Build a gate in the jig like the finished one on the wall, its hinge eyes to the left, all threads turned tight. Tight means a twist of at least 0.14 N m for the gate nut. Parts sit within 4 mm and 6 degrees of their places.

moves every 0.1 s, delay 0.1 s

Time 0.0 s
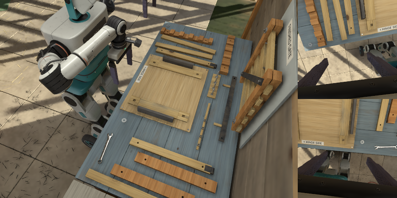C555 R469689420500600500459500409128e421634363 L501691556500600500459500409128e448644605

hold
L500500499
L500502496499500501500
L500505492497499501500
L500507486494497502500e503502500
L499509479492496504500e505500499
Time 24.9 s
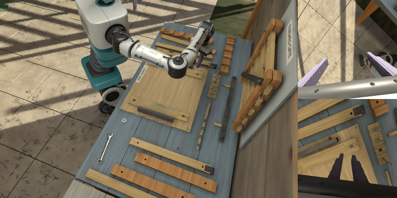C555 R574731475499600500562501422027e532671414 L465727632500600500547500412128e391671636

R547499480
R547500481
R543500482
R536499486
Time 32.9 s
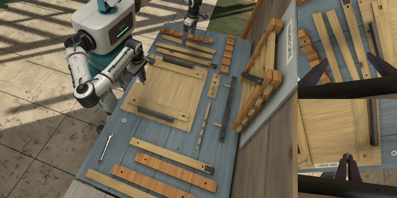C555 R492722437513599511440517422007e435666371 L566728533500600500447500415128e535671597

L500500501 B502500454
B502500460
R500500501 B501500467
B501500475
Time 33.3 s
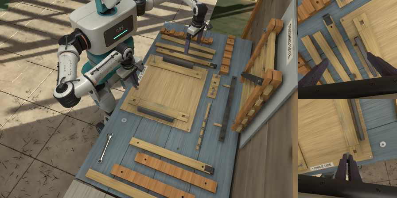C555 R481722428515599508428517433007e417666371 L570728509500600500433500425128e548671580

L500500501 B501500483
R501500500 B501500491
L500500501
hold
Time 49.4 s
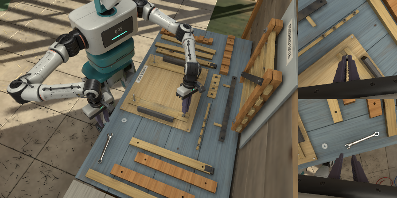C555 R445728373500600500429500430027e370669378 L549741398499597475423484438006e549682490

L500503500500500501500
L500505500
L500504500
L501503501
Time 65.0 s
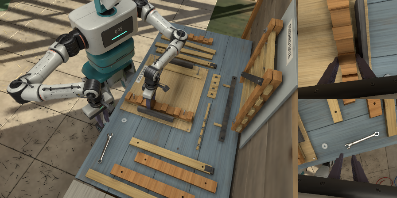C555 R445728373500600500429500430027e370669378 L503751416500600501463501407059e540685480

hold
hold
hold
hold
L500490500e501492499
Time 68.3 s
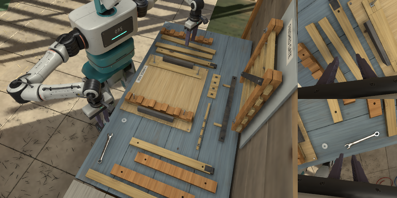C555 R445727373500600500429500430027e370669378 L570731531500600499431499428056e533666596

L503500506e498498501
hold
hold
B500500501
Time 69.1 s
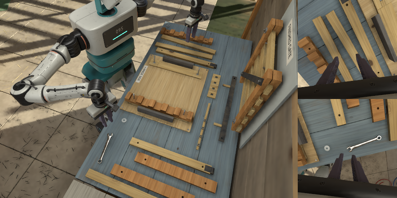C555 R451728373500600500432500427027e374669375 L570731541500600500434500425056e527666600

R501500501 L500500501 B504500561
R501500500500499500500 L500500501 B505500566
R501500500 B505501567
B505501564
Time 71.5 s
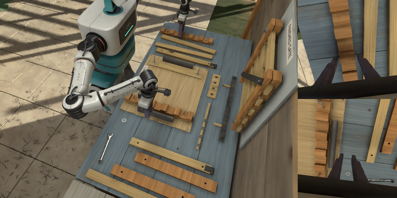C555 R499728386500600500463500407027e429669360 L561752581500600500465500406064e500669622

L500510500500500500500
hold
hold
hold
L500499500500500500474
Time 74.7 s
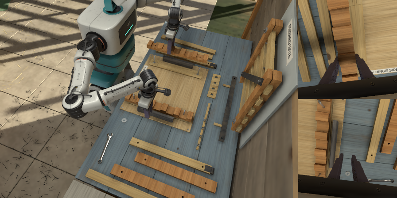C555 R499728386500600500463500407027e429669360 L534731507500600501464501407049e543674581

L500499500
hold
L500500497
L500503484499501499500
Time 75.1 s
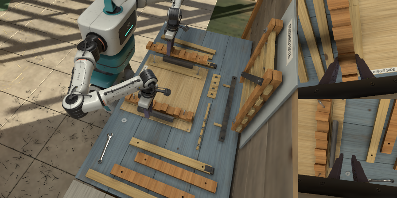C555 R499728386500600500463500407027e429669360 L534731506500600500464500407049e543674580

L500506472
L500509474
L500511483
L500507492
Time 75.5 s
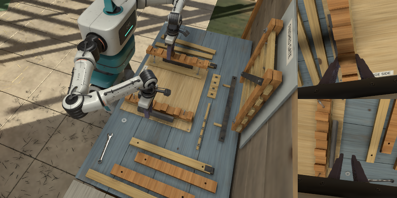C555 R499728385500600500463500407027e429669360 L534733497500600500463500407049e546676570

hold
hold
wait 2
L500500500
L500502500
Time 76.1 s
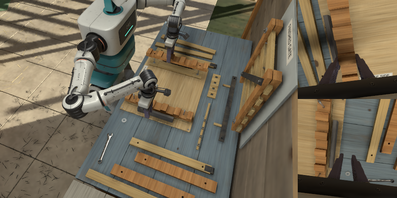C555 R499728386500600500463500407027e429669360 L534735495500600499463500407049e547677569

L500504500
L500505500
L500505500
L500505501
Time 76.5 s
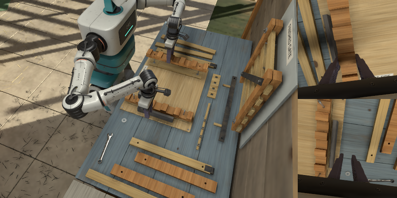C555 R499728386500600500463500407027e429669360 L534737495500600499463500407049e547678569

L500505500
L500505500
L500505500
L500507500
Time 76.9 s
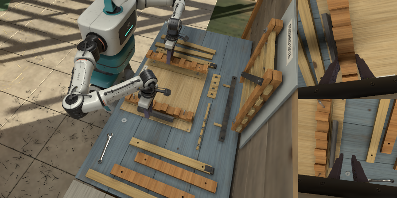C555 R499727386500600500463500407027e429669360 L534739495500600499463500407049e547679569

L500499500
hold
hold
hold
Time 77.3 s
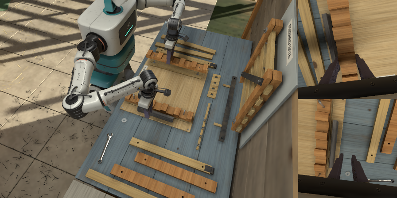C555 R499728386500600500463500407027e429669360 L534739495501600499463500407049e547679569

hold
hold
L500500499
hold
L500500499
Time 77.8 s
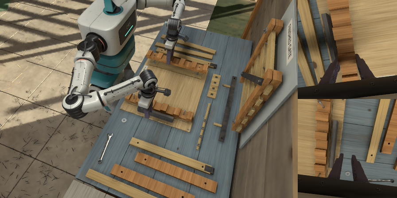C555 R499728386500600500463500407027e429669360 L534739495501600499463500407049e547679569

L501500500
hold
L501500501
L500500501
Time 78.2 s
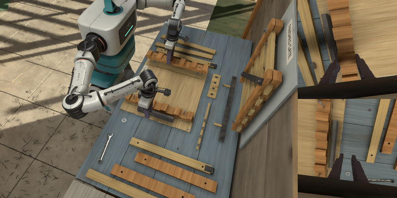C555 R499728386500600500463500407027e429669360 L534739495500600499463500407049e547679569

L499500501
hold
L499499500
L499499499
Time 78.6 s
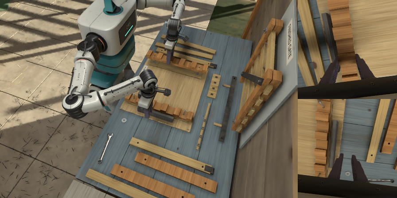C555 R499728386500600500463500407027e429669360 L534740495501600499463500407049e546679569

L499499498
L501499498
L502500499
L502500501
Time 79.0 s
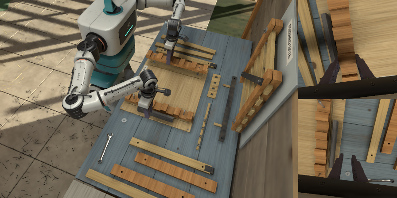C555 R499728386500600500463500407027e429669360 L534740494500600500463500407049e547679568

L501500502
L500499502
L499499501
L498499500
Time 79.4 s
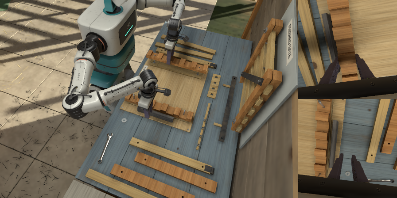C555 R499728386500600500463500407027e429669360 L534740495500600499463500407049e546679569

L498500499
hold
L500500499
L501502499
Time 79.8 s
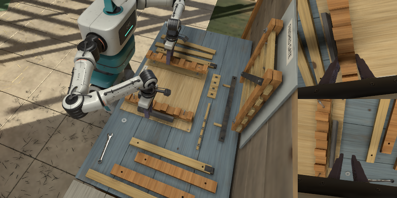C555 R499728386500600500463500407027e429669360 L533740495501600499463500407049e546679569

L501504500
L501505500
L500505500
L500505500
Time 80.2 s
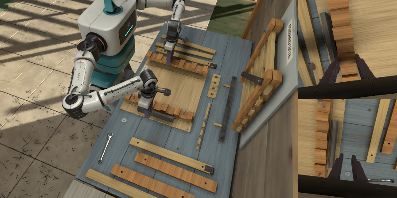C555 R499728386500600500463500407027e429669360 L534742495500600499463500407049e546680569

L500505500
L500505500
L500505500
L500504500
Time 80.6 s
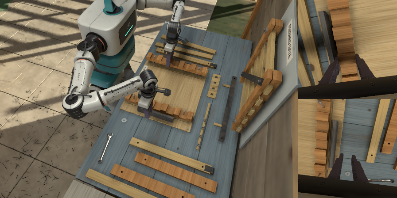C555 R499728386500600500463500407027e429669360 L534745495500600500463500407049e546682569

L500504500
L500505500
L500505500
L500505500
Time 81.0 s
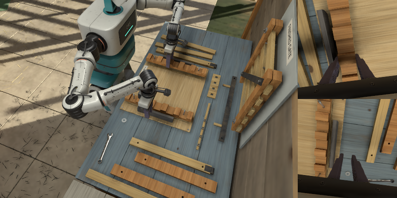C555 R499728386500600500463500407027e429669360 L534747495500600499463500407049e546683569

L500505500
L500505500
L500505500
L500505500
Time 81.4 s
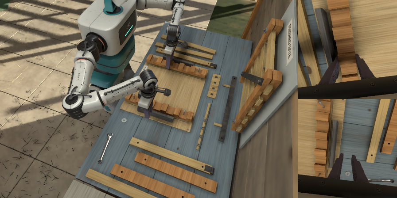C555 R499728386500600500463500407027e429669360 L534750495500600500463500407049e546684569

L500504500
L501504500
L500503500
L500502500
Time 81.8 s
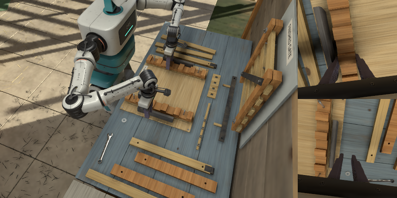C555 R499727386500600500463500407027e429669360 L534751495500600500463500407049e545685569

hold
hold
L500499500
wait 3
L500500500500500500510
L500500500500500500507
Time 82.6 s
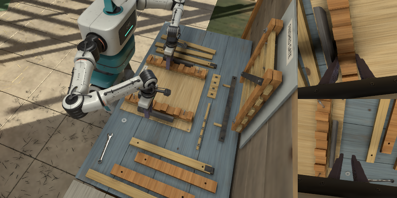C555 R499728386500600500463500407027e429669360 L534751495500600499463500407049e545685569

hold
hold
hold
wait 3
L500491500
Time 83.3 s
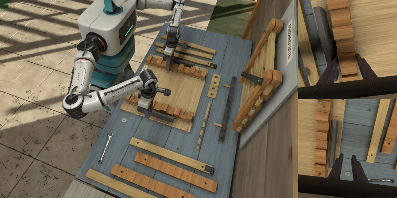C555 R499728386500600500463500407027e429669360 L534751495501600499463500407056e545685569

L502480500500501500500
L509472502500508500500
L517469504500516500500
L519479504500524500500
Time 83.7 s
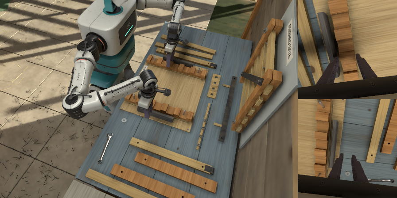C555 R499728385500600500463500407027e429669360 L535743495501600499458500409056e546681570

L517491504501529500500
L516497504501530499500
L516498503500531499500
L516498503500531500500
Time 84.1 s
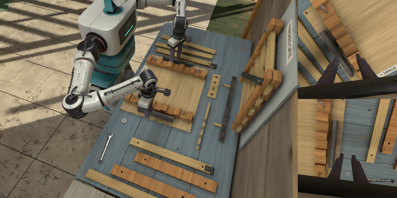C555 R499728386500600500463500407027e429669360 L543737497500600500426500433056e546678572

L516498503500531500500e500493502
L517498503500531500500e500493502
L516497504500531499500
L516497504500531499500
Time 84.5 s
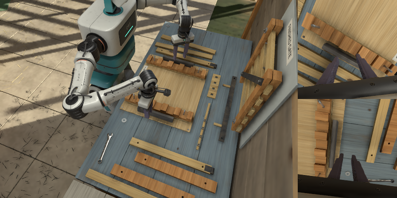C555 R499728385500600500463500407027e429670360 L550737498500600500403500475056e546676573

L516498504500531500500
L516498503500531500500
L516498503500531499500
L516498503500531499500
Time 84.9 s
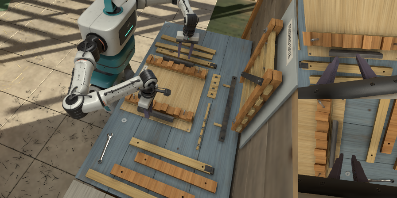C555 R499728386500600500463500407027e429670360 L558735500500600499403500522056e545676574

L516497503500531499500
L516497503500531499500
L516498504500531499500e500495500
L516498504501531500500
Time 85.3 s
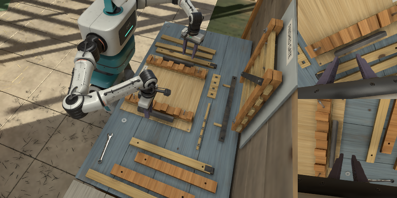C555 R499728386500600500463500407027e429670360 L565734501500600499424501565056e545675574

L516498504501531500500
L516498503500531500500
L517497503500531499500
L516498504500531499500
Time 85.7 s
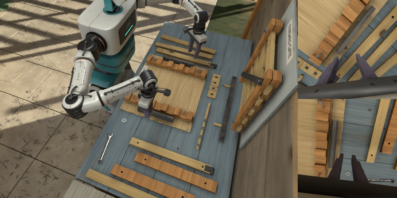C555 R499728386500600500463500407027e429669360 L572733503500600500462500593056e546674573

L516498504500531500500
L516497503500531500500
L517497503500531499500
L524496505500527499500
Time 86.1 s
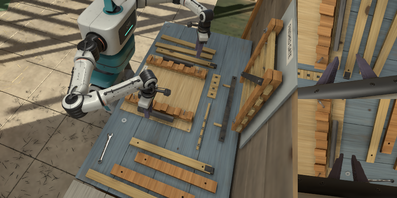C555 R499728386500600500463500407027e429669360 L579732505500600500509500600056e546673571

L529496506500521500500e502493493
L520497504500511500500
hold
hold
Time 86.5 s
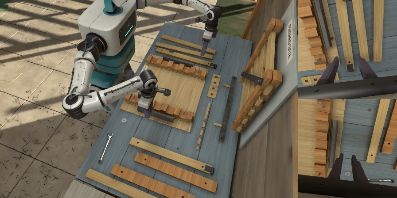C555 R499728385500600500463500407027e429670360 L589731507500600500539500592056e547671568

hold
hold
hold
L497504502500501500497
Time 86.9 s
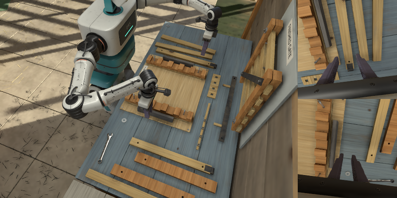C555 R499728386500600500463500407027e429670360 L589731507500600500539500592056e547671568

L493509504
L489513505
L486516506
L481524509
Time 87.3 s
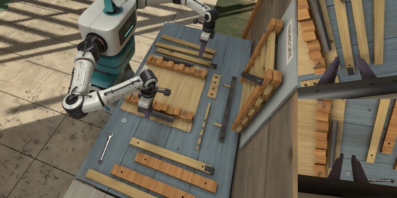C555 R499728386500600500463500407027e429670360 L586735508500600500540500592053e546673571

L477532510
L483534508
L491533504499500500500
L497527501
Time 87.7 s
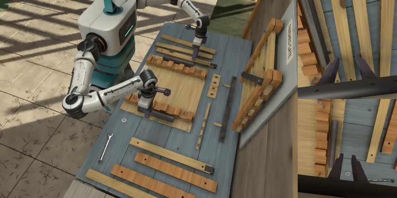C555 R499728386500600500463500407027e429670360 L578749512501600500540500592053e543679579

L499519500
L500510500
hold
hold
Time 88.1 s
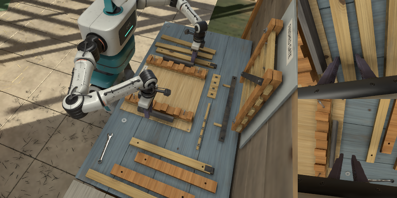C555 R499728386500600500463500407027e429670360 L577756512500600500540500592053e543682579

hold
L500499500500500500475
hold
hold
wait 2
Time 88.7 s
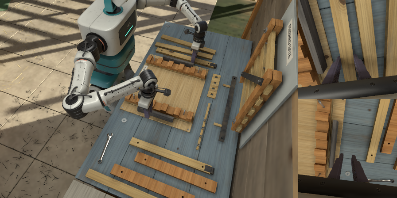C555 R499728386500600500463500407027e429670360 L577756512500600500540500592039e543682579

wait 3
L500489500500499500500
L500476500500497500500e501489501
L498462499500492500500e502483500
L494453498500485501500e502481500
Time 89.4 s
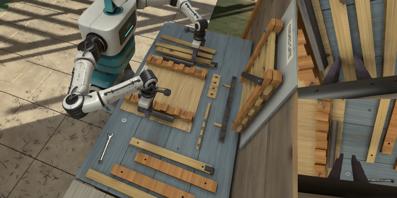C555 R499727386500600500463500407027e429669360 L577751512501600499538500593039e543680580

L485452493500478501500e502482499
L475457489500473501500e503484495
L465468483501471501500e504488492
L457480480501471501500e504492490
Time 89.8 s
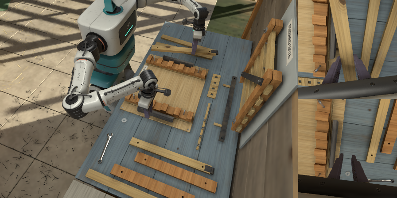C555 R499728386500600500463500407027e429669360 L571731509501600499507501600039e543672580

L453490478500471501500e505496488
L451496477500470501500e506498484
L450500476500470501500e507499479
L450500476500471501500e508499475
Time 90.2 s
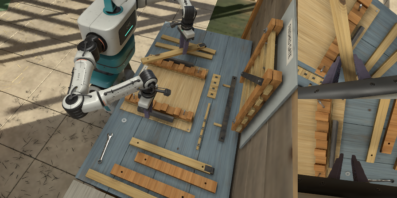C555 R499728386500600500463500407027e429669360 L551725500501600500461501592039e546670574

L450500476499471502500e506499471
L451500476499471502500e506497467
L451502476499471501500
L452504477500472501500
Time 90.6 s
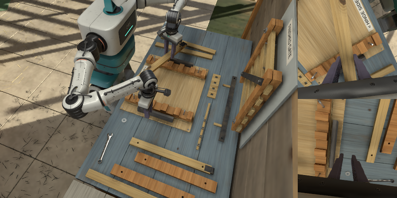C555 R499728386500600500463500407027e429669360 L529725490501600500424501566039e549669561

L458510480500479502500
L467514484499487502500
L482510491499494501500
L494503498
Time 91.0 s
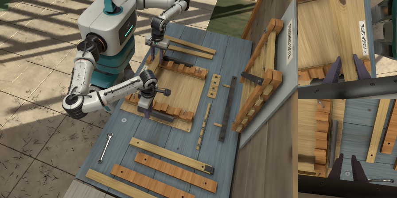C555 R499728385500600500463500407027e429669360 L511729481501600501407501538039e549669544

hold
hold
L487503499499500500500
L475507498
